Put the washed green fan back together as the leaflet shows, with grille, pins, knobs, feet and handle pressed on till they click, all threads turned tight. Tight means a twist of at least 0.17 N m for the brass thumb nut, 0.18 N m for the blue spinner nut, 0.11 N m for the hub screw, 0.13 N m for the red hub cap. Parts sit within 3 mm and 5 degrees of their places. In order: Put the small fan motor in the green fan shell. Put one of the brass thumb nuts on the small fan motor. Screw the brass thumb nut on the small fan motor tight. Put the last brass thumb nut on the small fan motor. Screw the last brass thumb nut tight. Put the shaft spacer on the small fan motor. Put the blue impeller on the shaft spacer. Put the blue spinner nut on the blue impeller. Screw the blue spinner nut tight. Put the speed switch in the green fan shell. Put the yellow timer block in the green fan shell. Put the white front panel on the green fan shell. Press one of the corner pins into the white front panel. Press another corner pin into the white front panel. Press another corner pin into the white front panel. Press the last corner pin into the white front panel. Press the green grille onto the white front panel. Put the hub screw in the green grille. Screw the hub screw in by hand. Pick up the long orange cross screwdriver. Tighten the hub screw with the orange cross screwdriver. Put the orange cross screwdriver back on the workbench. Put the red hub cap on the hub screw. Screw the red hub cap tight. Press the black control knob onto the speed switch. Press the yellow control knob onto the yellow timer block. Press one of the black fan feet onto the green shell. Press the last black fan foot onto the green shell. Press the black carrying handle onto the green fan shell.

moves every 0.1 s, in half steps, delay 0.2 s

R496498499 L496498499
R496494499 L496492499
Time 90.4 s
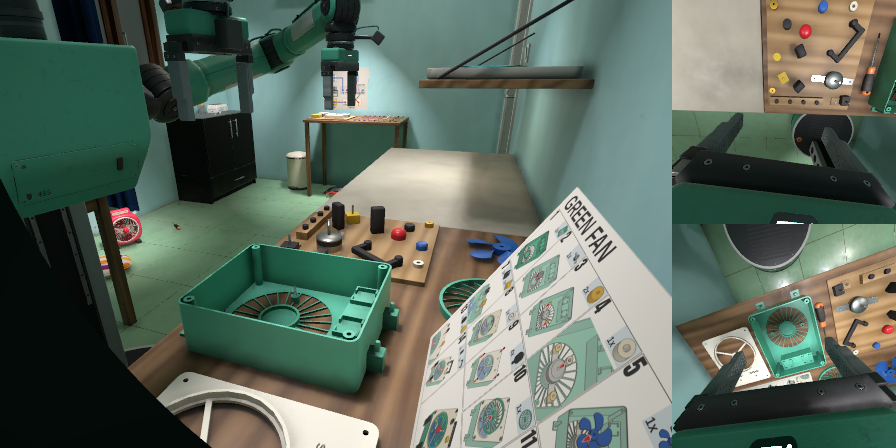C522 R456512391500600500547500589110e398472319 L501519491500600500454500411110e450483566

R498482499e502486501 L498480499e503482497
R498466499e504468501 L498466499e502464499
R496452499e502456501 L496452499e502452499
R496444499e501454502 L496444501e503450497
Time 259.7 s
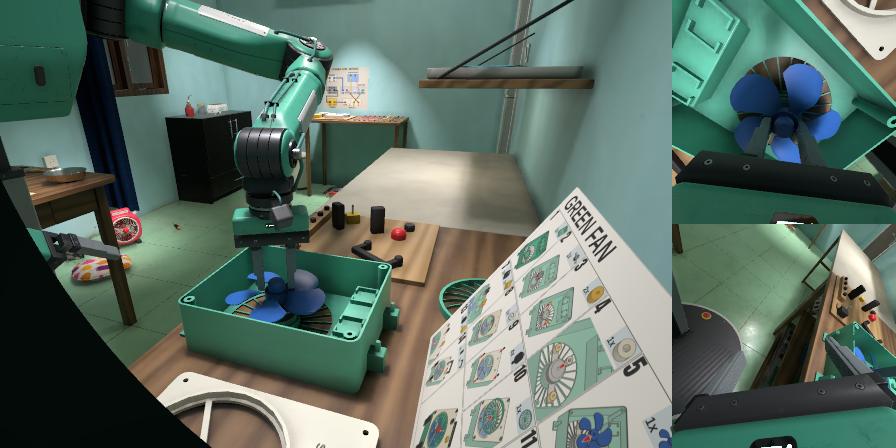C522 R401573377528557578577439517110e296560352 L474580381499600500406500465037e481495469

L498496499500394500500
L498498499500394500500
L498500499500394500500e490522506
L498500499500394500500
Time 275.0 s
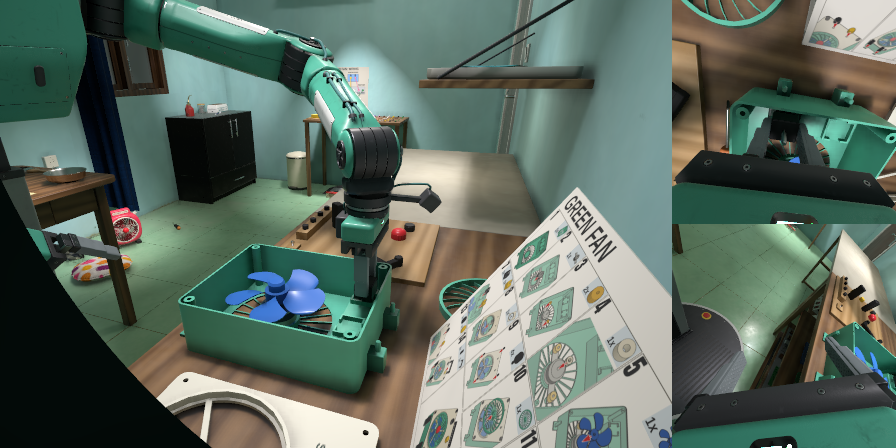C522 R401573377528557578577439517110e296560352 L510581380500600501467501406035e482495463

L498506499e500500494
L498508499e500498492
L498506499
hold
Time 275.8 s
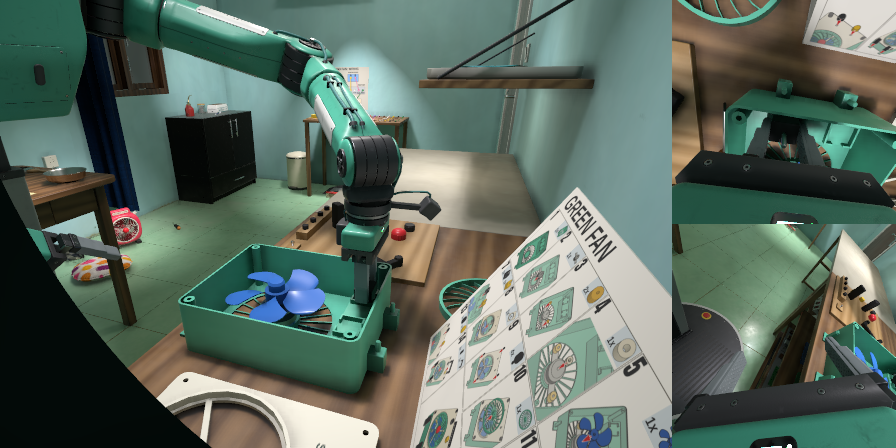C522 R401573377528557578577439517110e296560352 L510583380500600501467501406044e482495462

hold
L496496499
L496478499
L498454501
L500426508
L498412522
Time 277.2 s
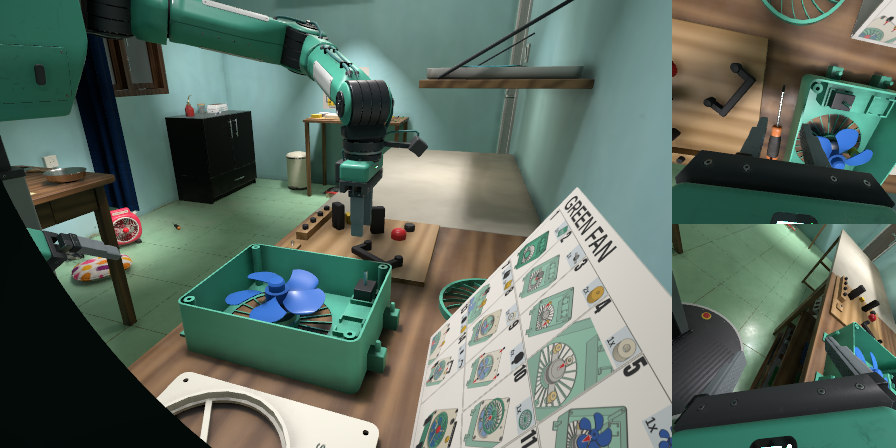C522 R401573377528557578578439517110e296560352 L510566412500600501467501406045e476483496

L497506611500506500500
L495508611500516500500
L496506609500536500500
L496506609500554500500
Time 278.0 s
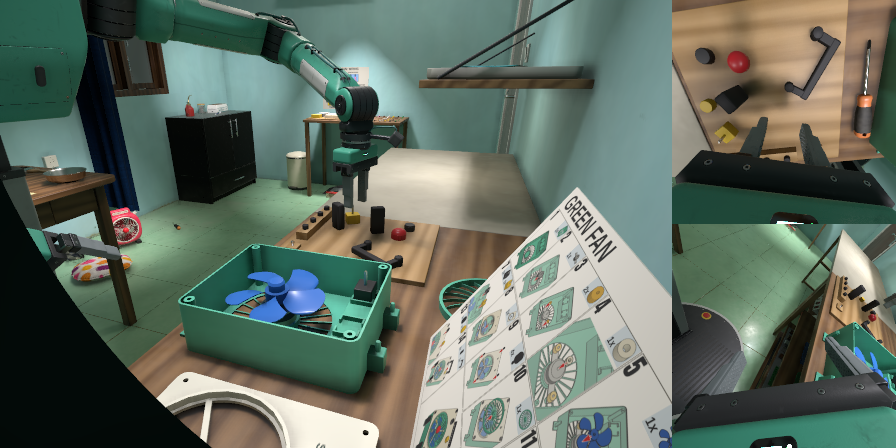C522 R401573377528557578577439517110e296560352 L509570459500600500431500427045e455475527

L498512609500564500500
L496518600500560500500
L496530571500542500500
L498538539500522500500
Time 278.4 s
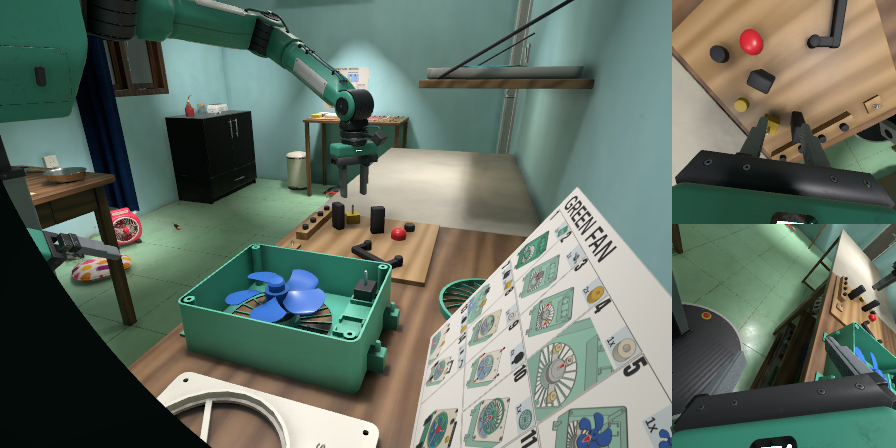C522 R401573377528557578577439517110e296560352 L509572483500600500406500466045e446471535

L498528514
L499512504
hold
hold
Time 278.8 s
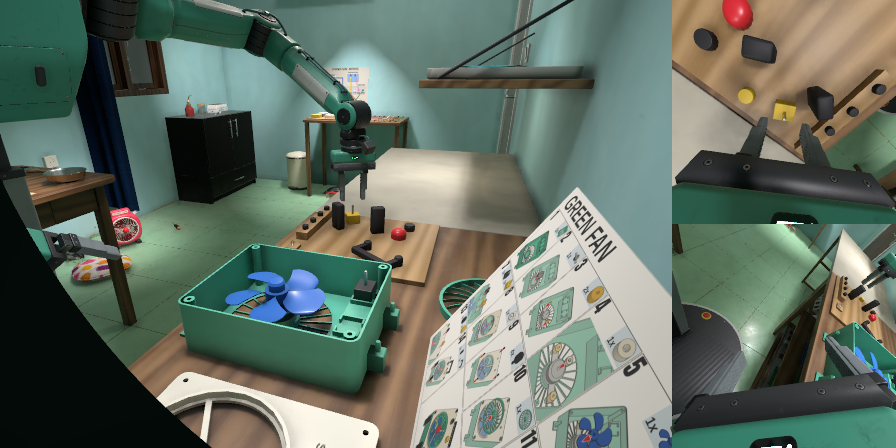C522 R401573377528557578578439517110e296560352 L509579490500600499402499480045e446472535

hold
hold
hold
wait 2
L496496499
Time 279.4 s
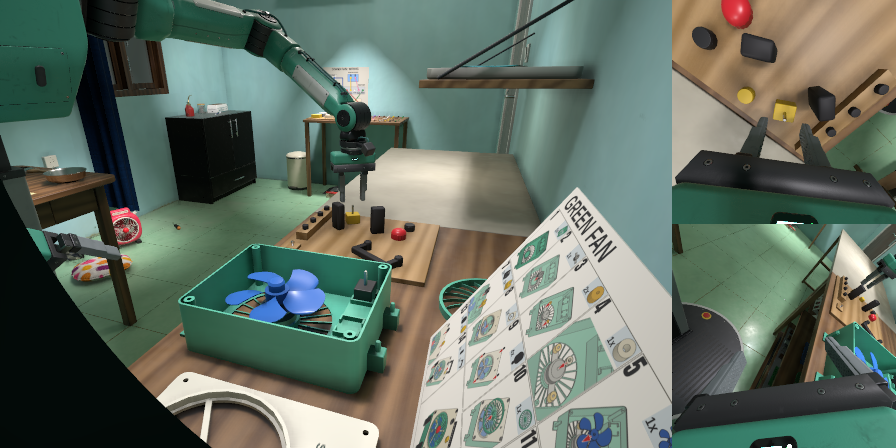C522 R401573377528557578578439517110e296560352 L509579490500600500402500480045e446472535

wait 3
L499510498501502498500
L498524499
L498542499e521512483
L498550499
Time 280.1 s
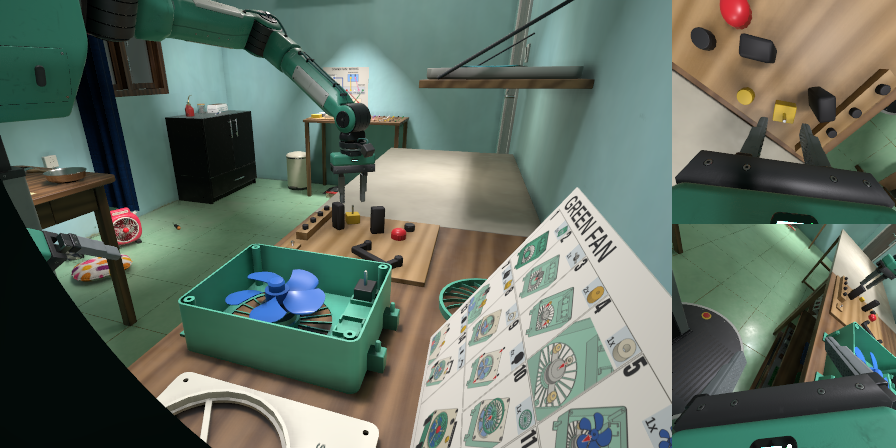C522 R401573377528557578577439517110e296560352 L509582490500600500402500481045e446473534

L499542498
L496530501
L498512499
hold
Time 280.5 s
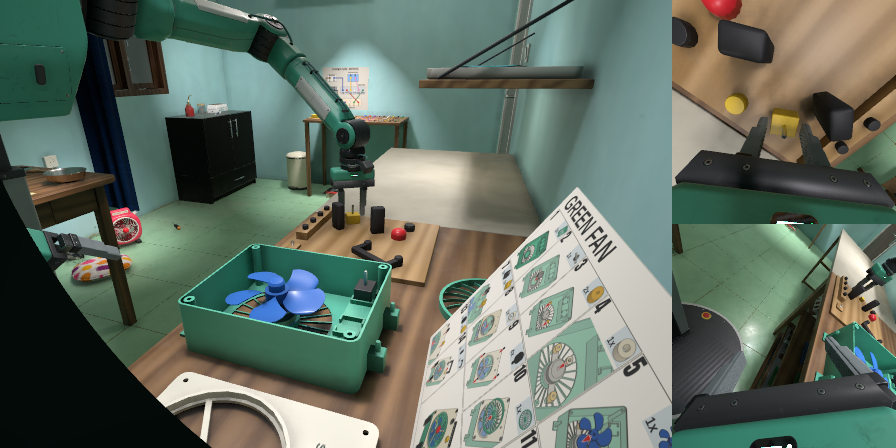C522 R401573377528557578578439517110e296560352 L509591490500600500402500480045e450476531

hold
L498496499502502501460
L498496499502502501460
L498496499500500500461
hold
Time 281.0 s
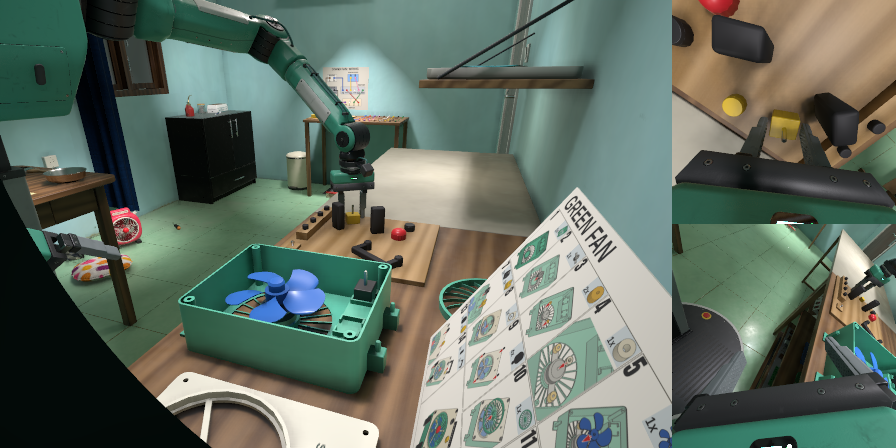C522 R401573377528557578578439517110e296560352 L509591490500600500402500481035e451476531

hold
hold
L498480499
L498456499
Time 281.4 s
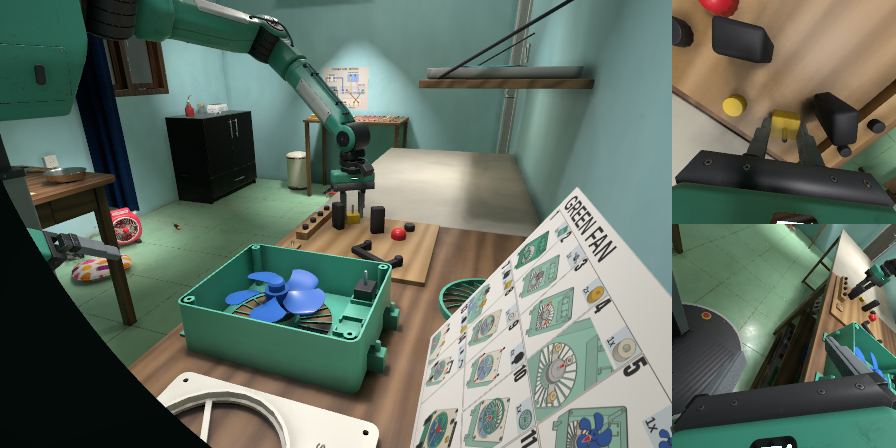C522 R401573377528557578578439517110e296560352 L509591490500600500402500481035e450476531

L499428498
L496410493
L496410468500496500500
L495426441500492500500
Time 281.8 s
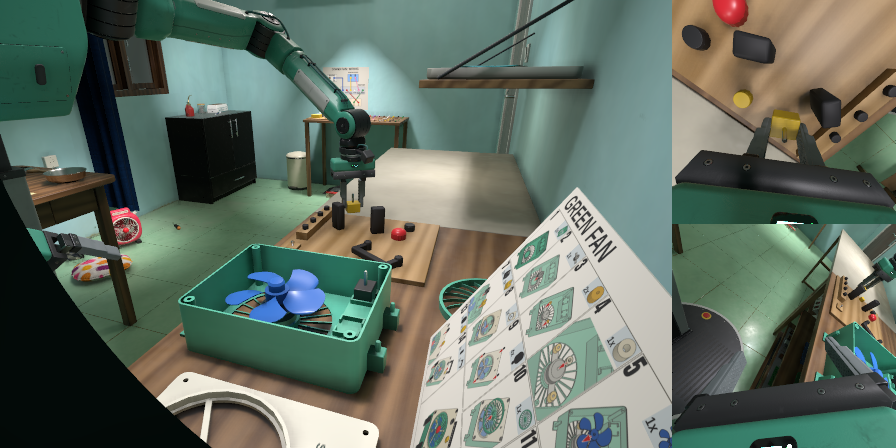C522 R401573377528557578577439517110e296560352 L509578490500600500402500481035e446471535

L494456415500486500500
L494480399500478500500
L493494393500476500500
L491496394500476500500e552518454
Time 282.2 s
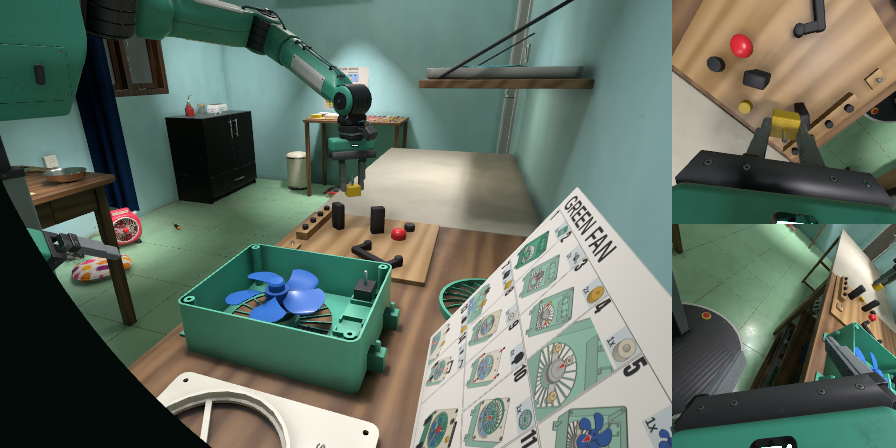C522 R401573377528557578578439517110e296560352 L508568473501600500404501471035e449472533

L489496394500476500500e553518448
L491494392500474500500e552518445
L491496394499474502500e551524439
L493496395498476499500e550522435
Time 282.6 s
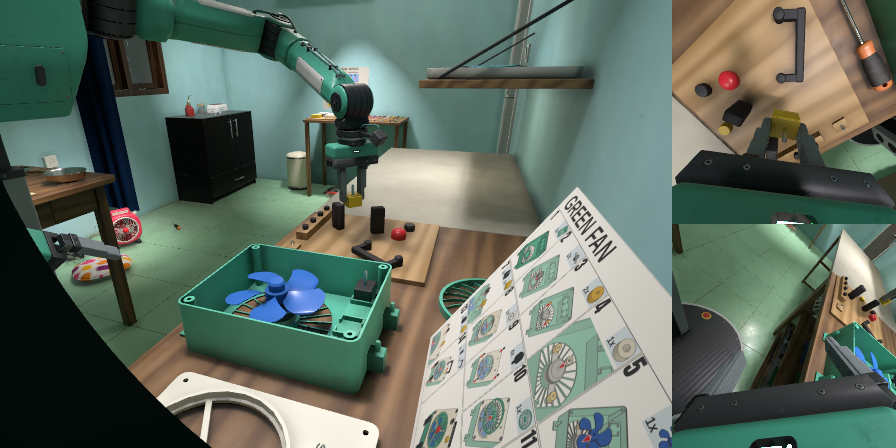C522 R401573377528557578577439517110e296560352 L507568448500600501413501451035e460476522

L491496394498476499500
L491494394500476500500
L491494392500474500500
L493496393498474499500
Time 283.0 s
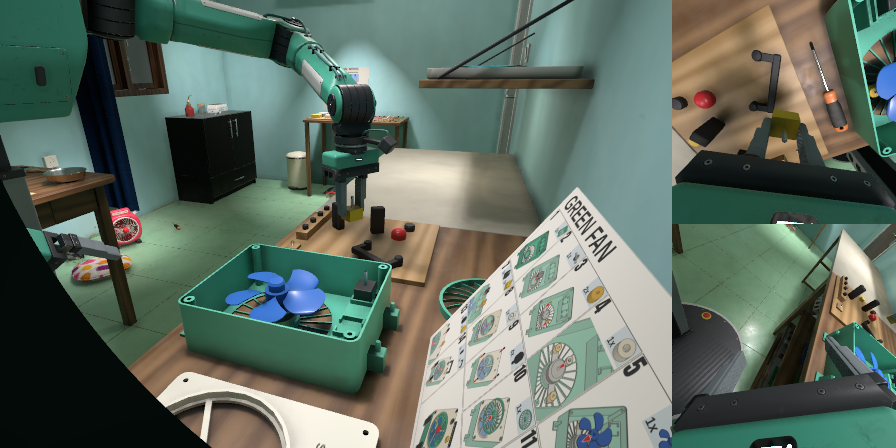C522 R401573377528557578578439517110e296560352 L506567425500600501423500436035e470481508

L491498394498476499500e540516413
L491496394500476500500
L491494394501476498500
L491496394500474500500
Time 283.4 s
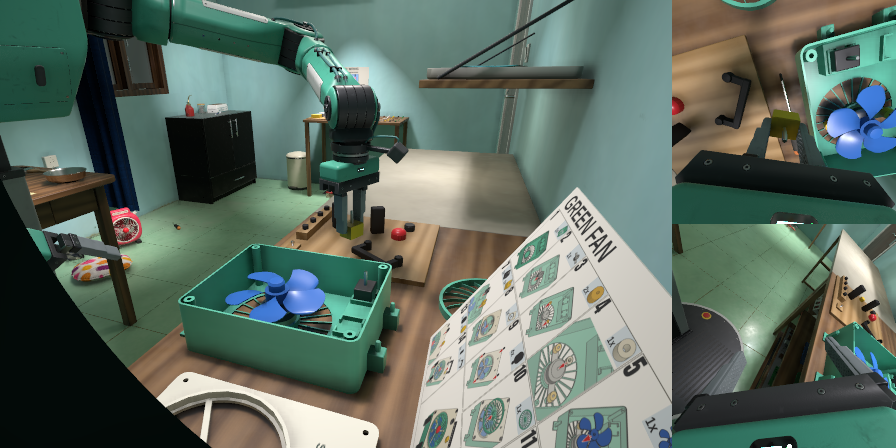C522 R401573377528557578578439517110e296560352 L504567402500600500436500423035e479485490

L493496395498474499500
L493496395498476499500
L491496394500476500500e512512400
L490500396500476500500e506512398
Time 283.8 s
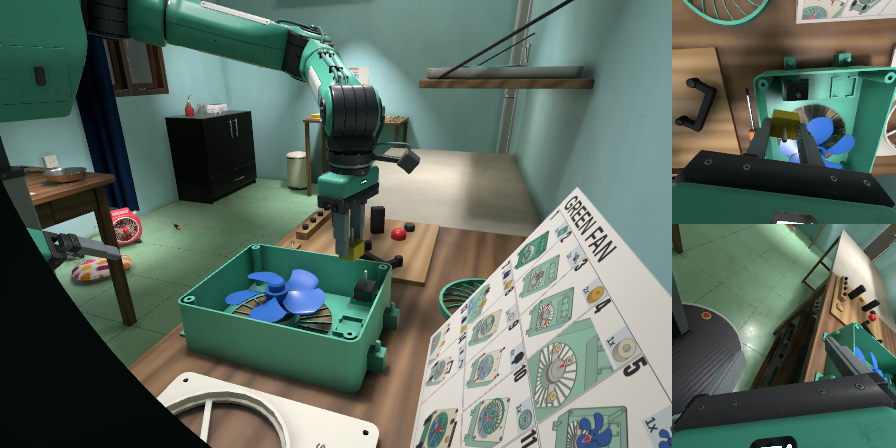C522 R401573377528557578578439517110e296560352 L504567383500600500450500413035e483489470

L492518405499478498500e501516403
L492542419499480498500e492530415
L496552451e488534443
L496550482500496500500e489528470
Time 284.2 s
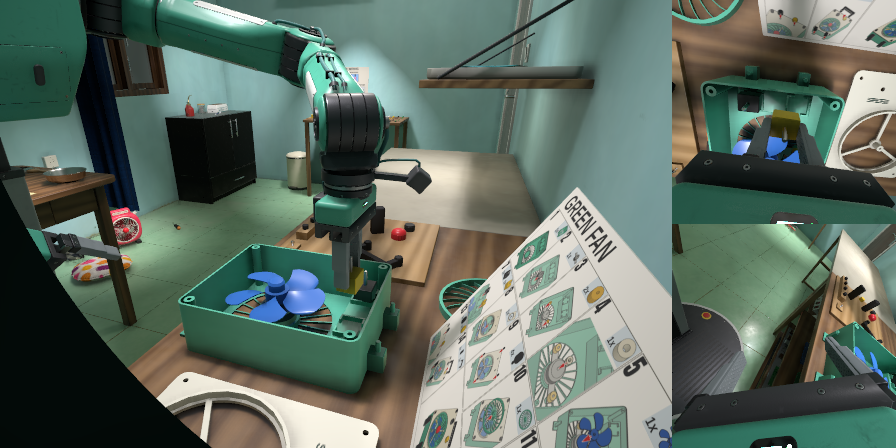C522 R401573377528557578577439517110e296560352 L502571362500600500465500406035e483493450

L498532499
hold
L499500502
hold
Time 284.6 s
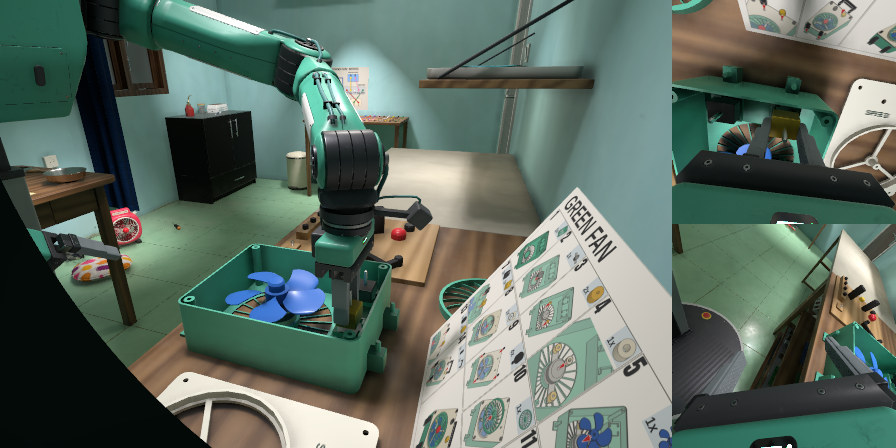C522 R401573377528557578577439517110e296560352 L502579360500600500467500406035e482497446

hold
hold
hold
L499498504
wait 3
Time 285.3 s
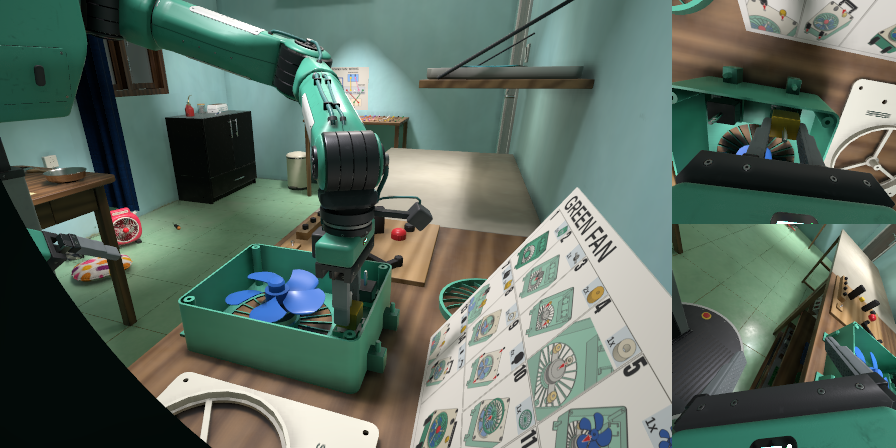C522 R401573377528557578577439517110e296560352 L502579360500600500467500406035e482497447

L498500499
L498502499
L498504499
hold
hold
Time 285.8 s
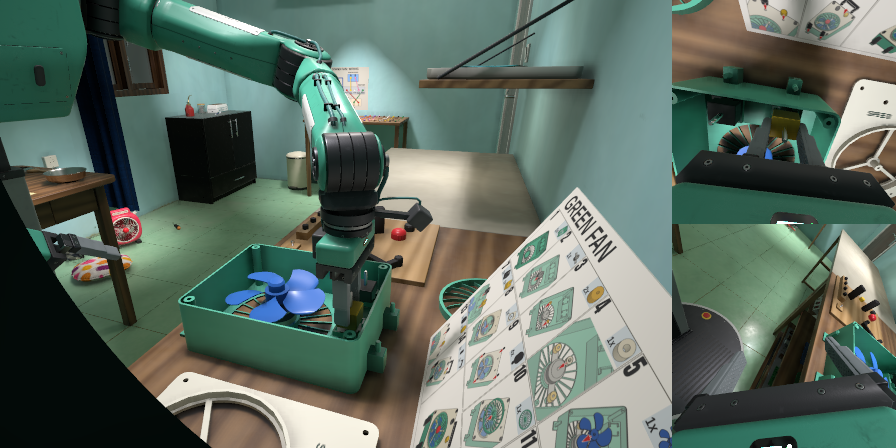C522 R401573377528557578577439517110e296560352 L502580360500600500467500406035e482497447

hold
hold
L496498499
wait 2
L498500499
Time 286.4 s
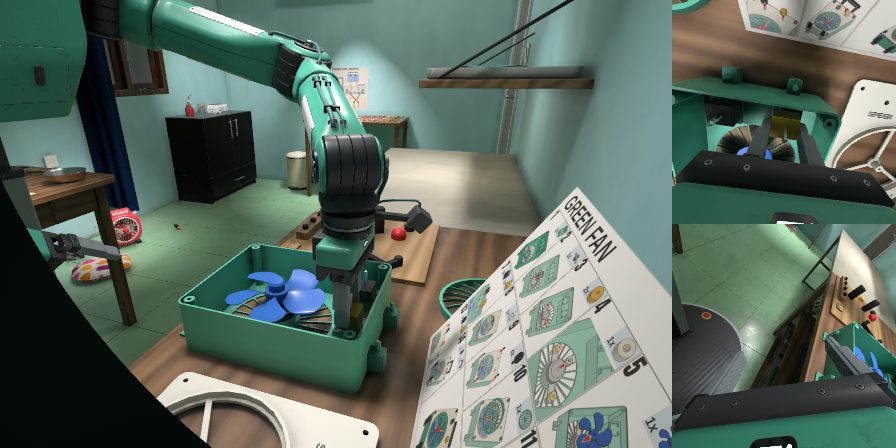C522 R401573377528557578577439517110e296560352 L502580360500600500467500406035e481498446

L498502499
L498502501
L498502501
L498506501
